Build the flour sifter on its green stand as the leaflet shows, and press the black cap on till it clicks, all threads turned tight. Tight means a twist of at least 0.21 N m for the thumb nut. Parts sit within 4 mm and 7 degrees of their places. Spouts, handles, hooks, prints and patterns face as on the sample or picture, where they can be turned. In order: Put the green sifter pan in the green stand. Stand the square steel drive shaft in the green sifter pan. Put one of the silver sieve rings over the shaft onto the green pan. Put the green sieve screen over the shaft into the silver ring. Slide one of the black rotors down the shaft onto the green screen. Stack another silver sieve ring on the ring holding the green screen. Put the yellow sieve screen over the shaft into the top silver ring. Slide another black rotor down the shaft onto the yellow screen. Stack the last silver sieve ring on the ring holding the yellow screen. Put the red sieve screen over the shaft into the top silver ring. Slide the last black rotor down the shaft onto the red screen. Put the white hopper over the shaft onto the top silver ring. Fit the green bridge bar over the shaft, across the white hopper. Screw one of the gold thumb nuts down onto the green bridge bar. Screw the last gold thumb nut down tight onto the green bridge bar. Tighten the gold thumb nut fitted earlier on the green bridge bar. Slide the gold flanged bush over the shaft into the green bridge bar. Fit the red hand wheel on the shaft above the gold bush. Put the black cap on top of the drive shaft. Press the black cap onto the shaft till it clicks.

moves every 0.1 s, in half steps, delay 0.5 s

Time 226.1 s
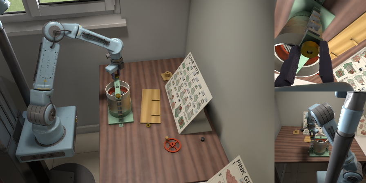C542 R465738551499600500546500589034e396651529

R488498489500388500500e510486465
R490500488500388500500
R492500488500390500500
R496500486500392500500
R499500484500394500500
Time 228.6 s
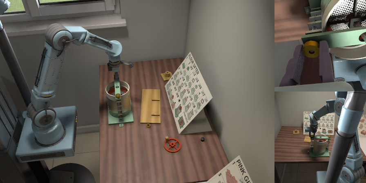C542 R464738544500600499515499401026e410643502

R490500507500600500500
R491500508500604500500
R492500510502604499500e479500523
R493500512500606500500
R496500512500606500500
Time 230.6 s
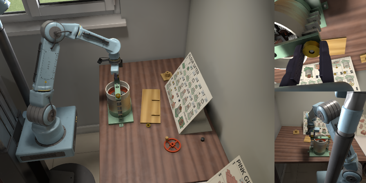C542 R464739550500600501520500598026e396649526

R504500488498608501500
R500500488500608500500
R497500488500608500500e479542549
R495500489500608500500
R493500490500608500500
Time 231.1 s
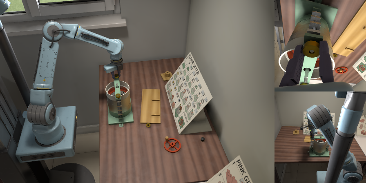C542 R466739548500600501595500532026e392656538

R490500492500608500500
R490500495500606500500
R488500496498608501500
R487500499498610501500
R488500500499606498500
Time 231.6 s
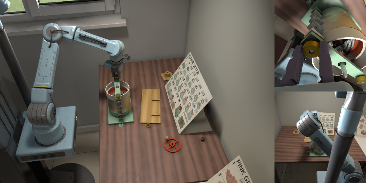C542 R466739545499600501576501435026e387668551

R491500504499598498500
R493500504500562500500
R499500503500520500500
hold
R501500502
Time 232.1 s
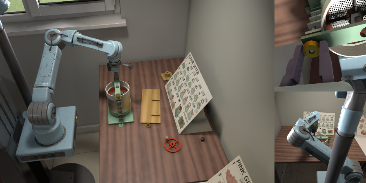C542 R463739544500600501483501401026e383684563

R501500502500504500500
R498500504500526500500
R496500505500546500500e503544519
R498500504500534500500
hold
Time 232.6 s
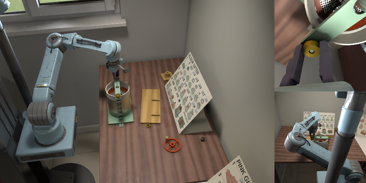C542 R462739544500600501456501410026e383690566

hold
R501502502500500500510
R501502502500500500508
hold
hold
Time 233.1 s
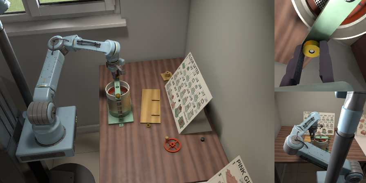C542 R461739545500600501436501423026e383696569

R503502501501492502500
R502502496501468502500
R506500491500440500500
R511500491500414500500
R515500493500394500500
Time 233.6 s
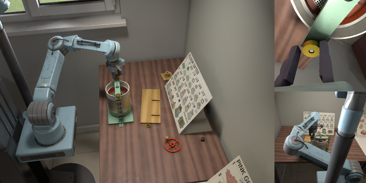C542 R461739545500600501435501424034e383696569

R515500497500386500500
R514500503500388500500
R514500507500388500500
R515500509500386500500
R512498511500384500500e517446453
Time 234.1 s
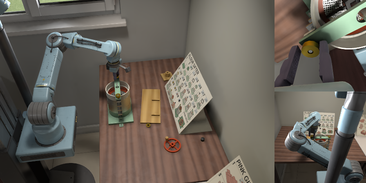C542 R463739543500600501493501400034e384684563

R507498515500388500500e517454456
R504500517500386500500e517454453
R503500515500386500500e518458450
R498500516500386500500e517462453
R494500516500388500500e516466454
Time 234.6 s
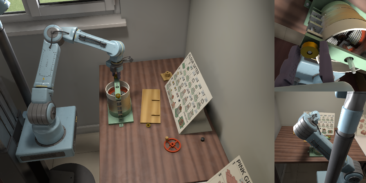C542 R467739545499600500585501448034e388667550

R490498514500386500500e516468454
R488498510500386500500e515472457
R487500509500388500500e513474458
R484500505500386500500e514476460
R484500501500386500500e514478460
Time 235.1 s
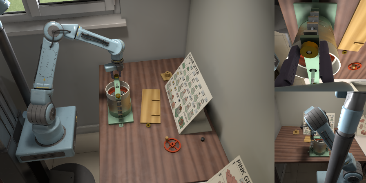C542 R467739550500600500586500551034e393656537

R484500498500386500500e513480461
R485500495500386500500e513484461
R486500493500388500500e511484462
R487500487500386500500e512486464
R490500485500388500500
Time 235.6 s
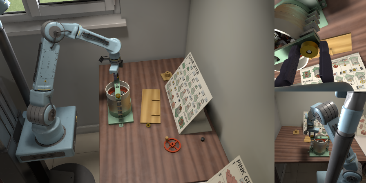C542 R463739551500600501494499600034e397649525

R495498484500388500500
R497500485500392500500
R500500486500392500500
R503500486500396500500
R507500486500396500500e511496481
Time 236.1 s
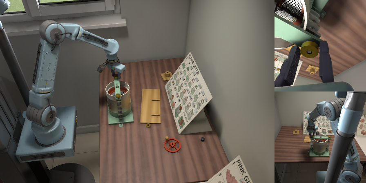C542 R459739549500600500409500541034e400644515

R508500487500398500500e511498483
R511500491500396500500e515500483
R513500491500396500500
R514500496500402500500
R512500500500418500500
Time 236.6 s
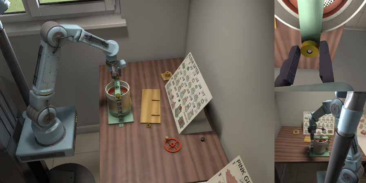C542 R460739545500600500417500444034e404643507

R509500503501438502500
R503500505501470502500
R499500503500492500466
hold
hold
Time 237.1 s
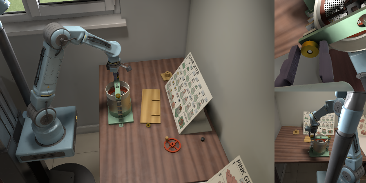C542 R463739543500600499496499400034e409643503

hold
hold
hold
R498500501500512500500
R496500501500538500500
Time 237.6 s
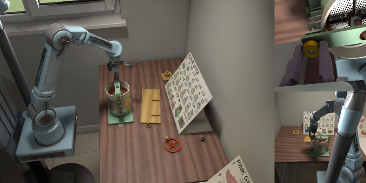C542 R463739544500600500510500400026e410643502

R492500503500564500500
R491500504500586500500
R490500507500600500500e478498521
R491500508500606500500
R492500510500606500500
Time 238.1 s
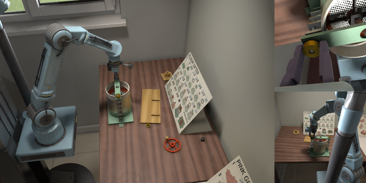C542 R463739544500600500496500400026e409643503

R495500510500606500500
R496500512500606500500
R499500513500606500500
R502500513500604500500e483508533
R503500512500608500500
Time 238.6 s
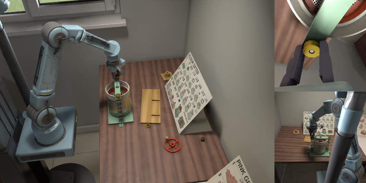C542 R460739545500600500417500444026e404643507

R506500513498612501500
R509500511498612501500
R510500508500610500500
R510500505500610500500e485516539
R512502504500612500500
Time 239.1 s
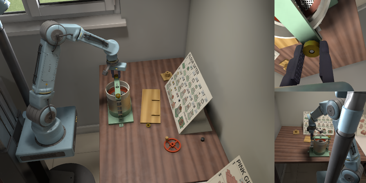C542 R460739548500600501409500540026e400645515

R511502502500612500500
R512502500500610500500
R512502497500612500500
R511502495500610500500e484528546
R509502492500612500500e482532550
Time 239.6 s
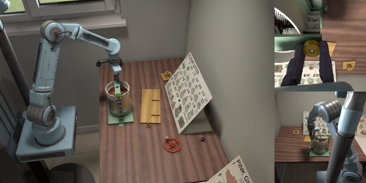C542 R463739550500600500492500600025e397649525

R506500491500610500500e483532547
R505500490500612500500e483534547
R502500489500612500500e484540549
R501500490500610500500e482544550
R498500489500612500500
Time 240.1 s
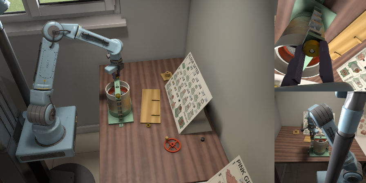C542 R466739549500600501583500556025e393655536

R496500491500612500500
R495500492500610500500
R491500494500612500500
R490500495500614500500
R489500498500614500500
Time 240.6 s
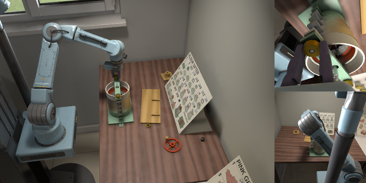C542 R466739546500600501589501454025e387666549

R490500499500614500500
R489500502500610500500
R491500504500610500500e502582539
R492500505498596501500e511594538
R495500503498574501500e518594531
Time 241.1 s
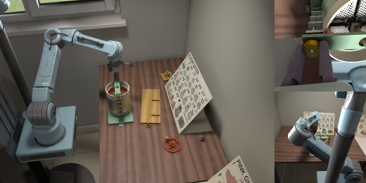C542 R463739544500600501503501400025e384682562

R497502502499544498500
R500502500499516498500
hold
hold
hold
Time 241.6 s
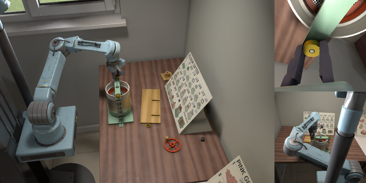C542 R461739546499600501422500437025e385704571

R502502499500500500510
R502502499500500500509
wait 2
R500500500500496500500
R499500496500474500500e503502501
R501500490500448500500
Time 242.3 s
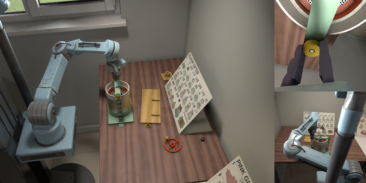C542 R460739546500600501418501443029e385707572

R505500490500426500500
R509500492500410500500
R514500496500400500500
R515500497500392500500
R516498499500392500500
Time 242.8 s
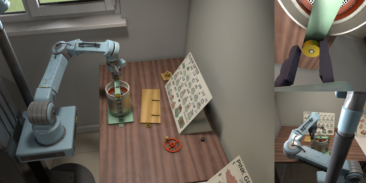C542 R460739545500600501427501432034e385706572

R517498504500392500500
R514500507500392500500
R511500510500394500500
R509498511500392500500
R509498513500392500500
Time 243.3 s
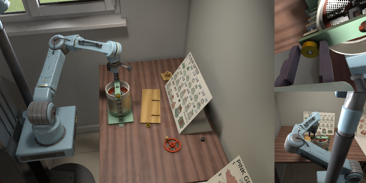C542 R463739543500600501510501400034e385688565

R505500516500392500500
R501500516500392500500
R497498514500390500500
R494498513500394500500e512460456
R493500514500392500500e510464457
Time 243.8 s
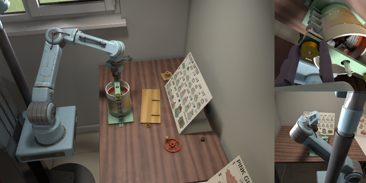C542 R467739546500600500591501458034e388671553

R489500512500394500500e512466456
R487500509500392500500e512468456
R487500506500392500500e512470456
R485500503500390500500e514472455
R484500498500394500500e512474456
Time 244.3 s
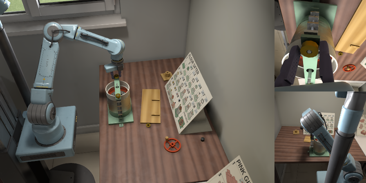C542 R467739550500600500582500557034e391658540

R483500496500394500500e513476458
R484500494500390500500e513478458
R487500492500390500500e513482461
R490500488500392500500
R495498489500406500500
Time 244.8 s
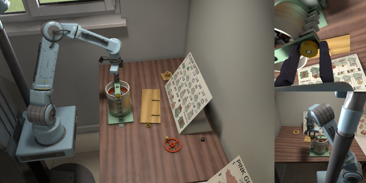C542 R463739551500600501492499600034e394650528

R498498489500422500500
R500500493500452500500
R502502496500482500466
R504500499
R503500501
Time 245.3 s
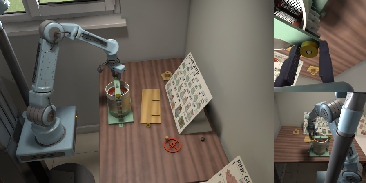C542 R459739549500600500411499545034e398645517

hold
hold
R501500502500520500500
R501500504500548500500
R503500508500576500500e485510529
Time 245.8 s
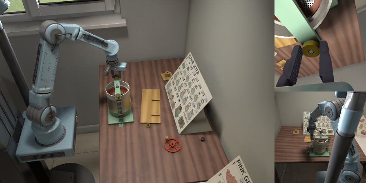C542 R460739548499600500401499517025e400645515

R505500508500598500500
R507500507500608500500
R509500506500608500500
R510500505500610500500e483522544
R511500502498610501500
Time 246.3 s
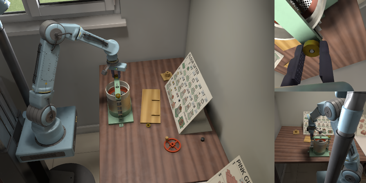C542 R460739549500600500409499541025e398646519

R510500501498612501500
R511500498500612500500
R509500496500608500500e484532549
R508500495500610500500
R507500493500610500500
